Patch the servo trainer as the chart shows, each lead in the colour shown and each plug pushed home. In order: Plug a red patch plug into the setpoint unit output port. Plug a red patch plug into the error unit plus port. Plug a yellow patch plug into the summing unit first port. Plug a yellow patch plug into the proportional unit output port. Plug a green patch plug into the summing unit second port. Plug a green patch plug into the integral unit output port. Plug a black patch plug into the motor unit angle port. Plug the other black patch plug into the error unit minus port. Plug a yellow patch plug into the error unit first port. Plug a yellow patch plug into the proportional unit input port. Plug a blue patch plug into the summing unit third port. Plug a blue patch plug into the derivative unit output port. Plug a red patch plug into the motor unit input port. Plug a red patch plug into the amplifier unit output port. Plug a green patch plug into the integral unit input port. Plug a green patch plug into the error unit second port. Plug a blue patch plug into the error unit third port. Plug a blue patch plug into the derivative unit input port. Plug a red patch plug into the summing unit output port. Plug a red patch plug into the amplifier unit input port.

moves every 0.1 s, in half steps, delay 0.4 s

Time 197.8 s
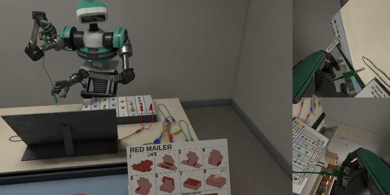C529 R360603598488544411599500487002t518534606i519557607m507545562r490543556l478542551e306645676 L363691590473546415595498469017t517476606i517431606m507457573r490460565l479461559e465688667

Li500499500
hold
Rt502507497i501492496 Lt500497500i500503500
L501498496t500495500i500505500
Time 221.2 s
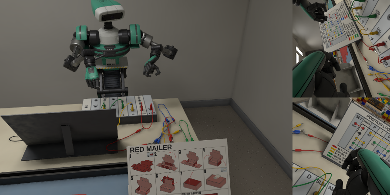C529 R430673587517599503515500401014t517526606i517568608m506543575r490541566l479539560e371664669 L513666618538559428588500547018t517476607i517430608m506456575r490459566l479461560e549664733

B506483500
B511470500
B515459499
L489498495 B518450499
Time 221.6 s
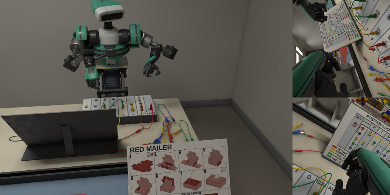C529 R430673587517598502515500401014t517526606i517568608m506543575r490541566l479539560e371664669 L513666618538559428588500547018t517476607i517430608m506456575r490459566l479461560e549664733

B520444499
B522441499
B522440499
B521441499
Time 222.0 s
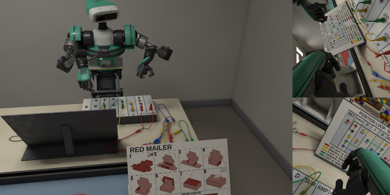C529 R414673578517599502515500401014t517526606i517568608m506543575r490541566l479539560e354664661 L496666609537559428589500546018t517476607i517430608m506456575r490459566l479461560e533664724

B519445499
B517453499
B514462499
B510473499
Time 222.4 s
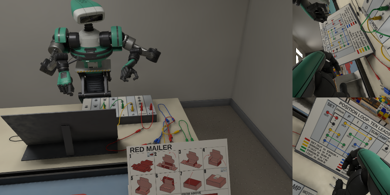C529 R392673567517598502514500401014t517526606i517568608m506543575r490541566l479539560e336664652 L475666598537559428589500546018t517476607i517430608m506456575r490459566l479461560e515664715

B505486499
hold
hold
hold
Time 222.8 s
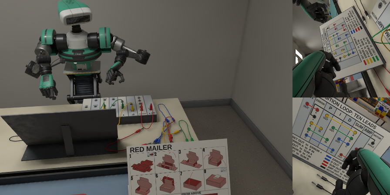C529 R373673558518598502514500401014t517526606i517568608m506543575r490541566l479539560e317664642 L456666588537559428589500546018t517476607i517430608m506456575r490459566l479461560e495664705

R499500499
hold
hold
hold
